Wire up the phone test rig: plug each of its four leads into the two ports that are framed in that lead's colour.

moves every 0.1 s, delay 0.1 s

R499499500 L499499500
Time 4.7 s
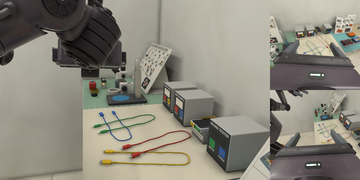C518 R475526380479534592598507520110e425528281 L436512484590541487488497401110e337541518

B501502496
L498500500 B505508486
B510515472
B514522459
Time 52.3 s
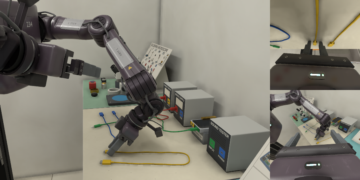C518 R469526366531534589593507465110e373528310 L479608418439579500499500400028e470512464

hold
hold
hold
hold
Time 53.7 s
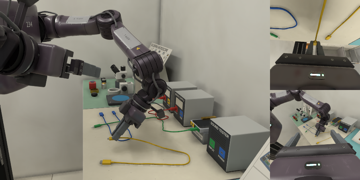C518 R469526367531534589593507465110e373528310 L483595420442579481531500405012e475507485

L511487507499472500500
L512488506500472500500
L512489507500472500500
L512491507500472500500
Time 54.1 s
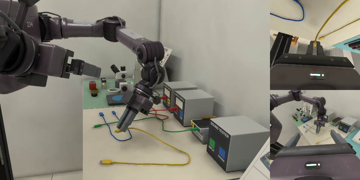C518 R469526366531534589593507465110e373528310 L489589423455579459568500426012e474513509

L513492508500472500500
L514492508499472500500e488510536
L514493508499473500500e486508532
L514494508500473500500e486509527
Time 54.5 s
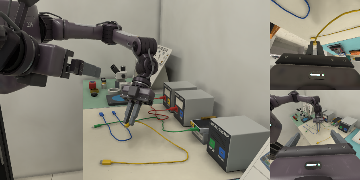C518 R469526367531534589593507465110e373528310 L495587426474579445590500456012e469517523

L515494508500472500500e487509523
L515495508500472500500e488505520
L514496508500472500500
L515496508499472500500
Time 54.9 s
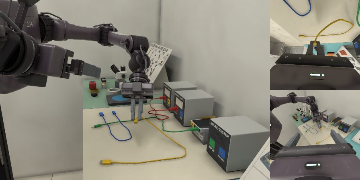C518 R469526367531534589593507465110e373528310 L502584429499579439600500498012e463521534

L515496508499473500500
L515497508500473500500
L515498508500472500500
L516498508500472500500
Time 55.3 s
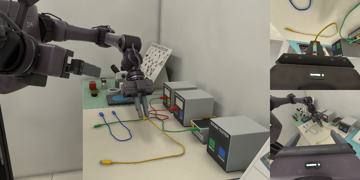C518 R469526367531534589593507465110e373528310 L509583433524579444592500540012e459523539

L515498508500472500500
L515499507500472500500e508500489
L515499507500473500500e510500484
L516500508500473500500e512500480
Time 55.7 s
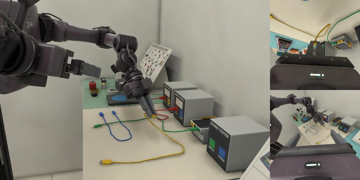C518 R469526366531534589593507465110e373528310 L517583436548579461563500578012e461524535

L515500508500472500500
L515500508500472500500
L516499507500472500500
L516501507500472500500
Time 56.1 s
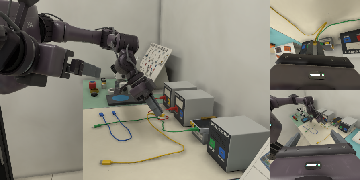C518 R469526366531534589593507465110e373528309 L523583439559579481530500595012e466525527

L516501507500472500500
L518502507500474500500
L520503508500477500500e509492464
L523504509500484500500e506490476
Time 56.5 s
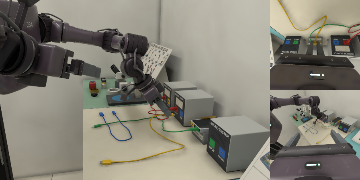C518 R469526366531534589593507465110e373528310 L531584442561579506490500599012e472526511

L525504509500491499500e503495488
L519505508500496500500
L512503505
L505501503
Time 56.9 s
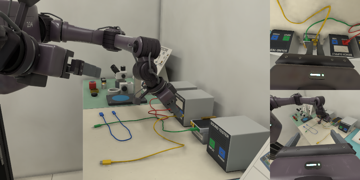C518 R469526367531534589593507465110e373528310 L542587445559579515477499597012e474523504

hold
L499499501
hold
L499500501
L501505502
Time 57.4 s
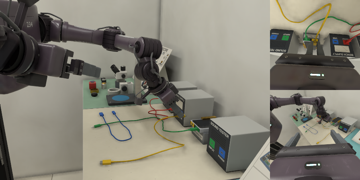C518 R469526366531534589593507465110e373528310 L542587445560579514477499597012e474523504

L504511503500499500500
L506514503500498499500
L507515503499498499500
L507513502
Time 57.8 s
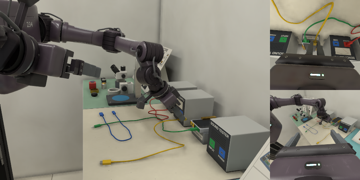C518 R469526366531534589593507465110e373528310 L544591446560579516476499597012e474525504

L506510503500499500500
L506506503500499500500
L506503502
L505501502
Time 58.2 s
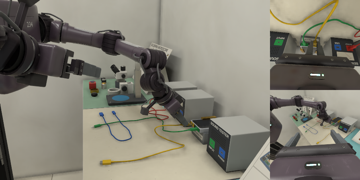C518 R469526366531534589593507465110e373528310 L547596447559579516474500597012e473527503

L505499503
L506499503
L508499504
L509499504
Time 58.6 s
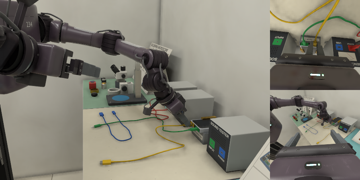C518 R468526366531534589593507465110e373528310 L549596447559579516474500597012e474527502

L511499504
L512500505
L513500505
hold
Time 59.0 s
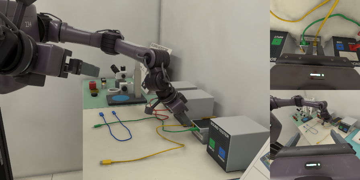C518 R468526366531534589593507465110e373528309 L550596447558580516475499597012e474526501

hold
L507499504
L502499503
L499499502
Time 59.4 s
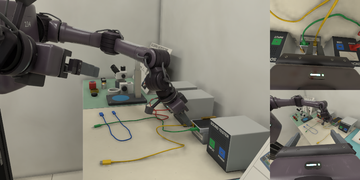C518 R468526366531534589593507465110e374528309 L550596447558580516475499597012e474526501

L497499502
L497499502
hold
hold
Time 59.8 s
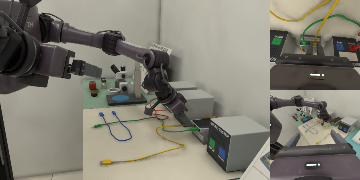C518 R469526366531534589593507465110e373528310 L550596447560579516474500597012e474527502

hold
L498499501500500500500
hold
hold
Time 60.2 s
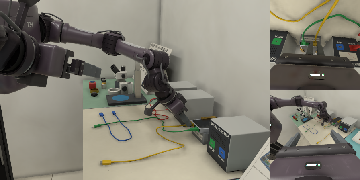C518 R469526366531534589593507465110e373528310 L550596447560579516474500597012e473527503

hold
L498499501500500500513
hold
hold
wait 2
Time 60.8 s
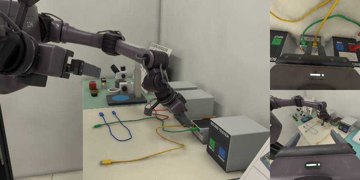C518 R469526366531534589593507465110e373528310 L550596447560578516474500597025e473527503

hold
L499498501
L497494501
L494489502
L487482507500502500500
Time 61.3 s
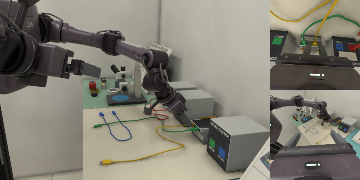C518 R469526366531534589593507465110e373528310 L550595447560579516474500597025e473527503

L480475512500505500500
L477472519500511500500
L476473524500519500503
L477474527500523500500
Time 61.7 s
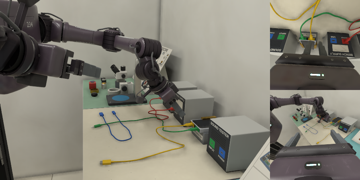C518 R469526366531534589593507465110e373528310 L542586452561578510483500599025e472524514

L477477528500523501500
L480481525500520501500
L484485521500516500500e475490536
L489488515500510500500
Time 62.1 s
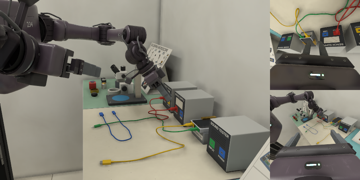C518 R469526367531534589593507465110e373528310 L532576463561579490516500599028e460520538

L492492511500505500500
L495496506
hold
hold
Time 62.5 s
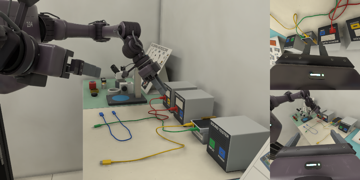C518 R469526367531534589593507465110e373528310 L529572468560579484526500597028e454517546

L494500495500500500505
L489501487500500502500
L481502475501498506500
L475502464503496511500e532483459
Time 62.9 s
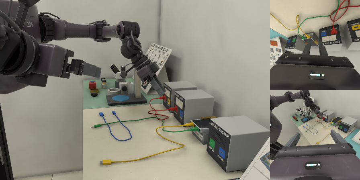C518 R469526367531534589593507465110e373528310 L526573464558580484525501597028e458517541

L470504457504494517500e536470445
Re501497499 L468504455505492521500e531466437
L466506455505492523500e523466435
L465507456504492523500e515472434
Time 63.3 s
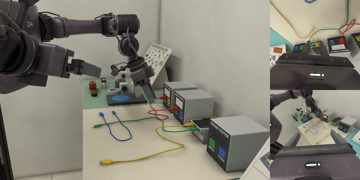C518 R469526366531534589593507465110e373528309 L513575444535594494516501599033e472503515

L465509456503492523500e508479438
L465511456502492524500e502484439
L465514457501492524500e498492442
L465518458500493524500e494498444
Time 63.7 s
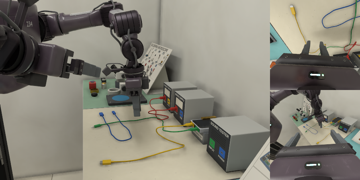C518 R469526366531534589593507465110e373528310 L500579426505600500504500600033e474496494

L466522460499493523500e492507448
L469526465498493522500e492522454
L474529475498494517500e494529467
L481529484499496511500
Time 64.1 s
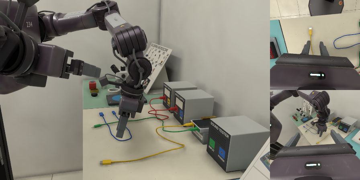C518 R469526366531534589593507465110e373528310 L485590406466594497492500600033e471503469

L487523492499498505500
L492516498
L496507501499500500500
hold
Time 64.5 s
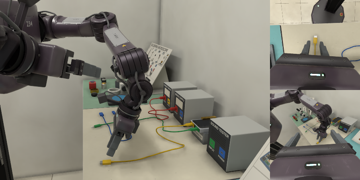C518 R469526366531534589593507465110e373528310 L481599403460592496489500599033e471509466

L500499501500500500500
hold
hold
L498499502
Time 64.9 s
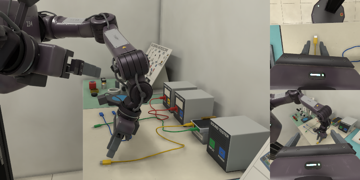C518 R469526366531534589593507465110e373528310 L481600402460591495489500599033e471509466

hold
L497502502
L495507502500499500500
L494512502500498500500
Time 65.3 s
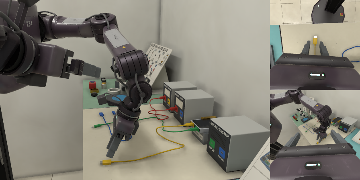C518 R469526366531534589593507465110e373528310 L480601403460591495489500599033e471510467

L494517502500498500500
L496517502500498500500
L498512502
L499506501
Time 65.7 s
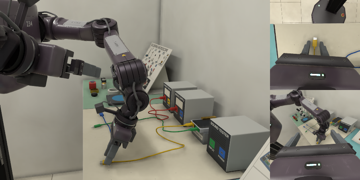C518 R469526366531534589593507465110e373528310 L478607403460591494486500599033e471514467

L499502501
L499501501500500500467
hold
hold
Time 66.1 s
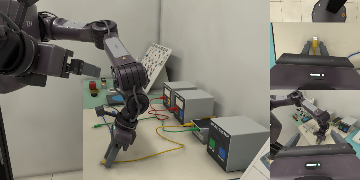C518 R469526367531534589593507465110e373528310 L479609403460591494486500599033e471515467

hold
hold
hold
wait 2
L499493503
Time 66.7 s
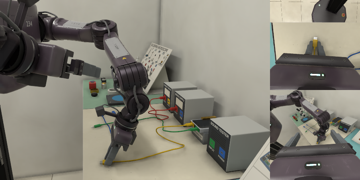C518 R469526366531534589593507465110e373528310 L479609403459591494486500599016e471515467

L500484506500501500500
L502474516500505500500
L504470526500511500500
L506474531500519500500e500470503
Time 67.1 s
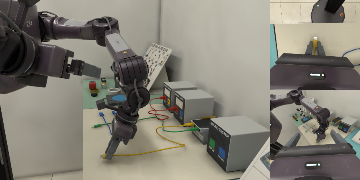C518 R469526366531534589593507465110e373528310 L479603406460591496489500599016e472511470

L506482533500525501500e495468494
L506487531500527501500e493476489
L506490530500527500500
L506492530500528499500
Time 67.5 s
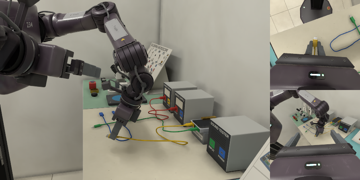C518 R469526366531534589593507465110e373528309 L483593421460591511528501596016e471497471

L507494531501528500500
L507495530501528500500
L507495529500528500500
L507496530500528500500e494481501
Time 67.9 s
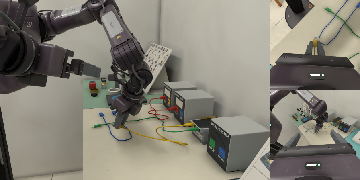C518 R469526367531534589593507465110e373528309 L486591433468591525562500579016e469491470

L508497531500527500500e495483503
L508497530500527500500e497486508
L508498529500528499500
L508499530500528499500
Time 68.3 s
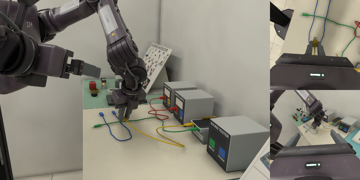C518 R469526366531534589593507465110e373528310 L489590446481591536589501546016e467483473

L508499530500527500500
L509499529500527500500e501493520
L509499529500528500500e503496525
L509500530500528500500e502496528
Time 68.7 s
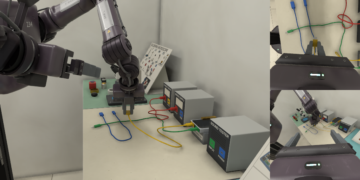C518 R469526366531534589593507465110e373528310 L493590459498591541600500505016e467477481

L510500530500527500500e502498531
L510501529500527500500e502501535
L510501529500528499500e501504539
L510502529500528499500e500509546
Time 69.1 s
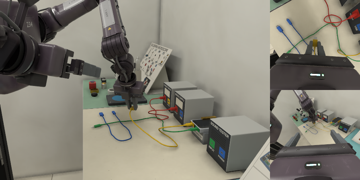C518 R469526366531534589593507465110e373528309 L497590471515591538593500463016e467476496

L511502528500527500500e498516553
L512502528500527500500e493521557
L513503528500528500500e486523560
L513504528500528500500e480528560
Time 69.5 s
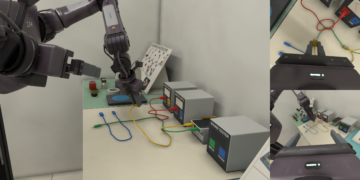C518 R469526366531534589593507465110e373528310 L503591484529591528569500428016e465482519

L514503528500527499500e473531559
L518505531500525499500e469534553
L522507532500521500500e470533542
L523507528500513500500e481525524
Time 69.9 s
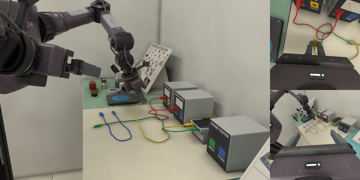C518 R469526367531534589593507465110e373528310 L509593496539591514535500406016e453495545

L521507521501506500500
L516505512
L511503506
L505501502
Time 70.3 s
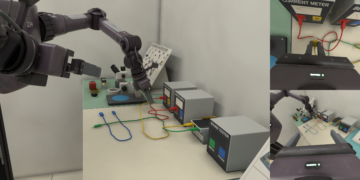C518 R469526367531534589593507465110e373528309 L519596506539591510523500403016e447502551

hold
hold
hold
L507499502
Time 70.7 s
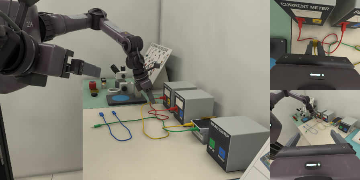C518 R469526367531534589593507465110e373528310 L520597506540591510523501403016e448502551

L514499504
L517500504
L516500504499500499500
L514498504
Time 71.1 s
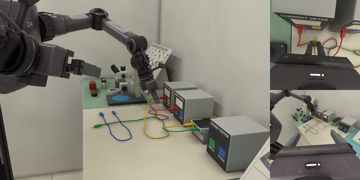C518 R469526367531534589593507465110e373528310 L526597508540591510523500403016e450502549

L512498503
L511499502
L509500502
L507499502
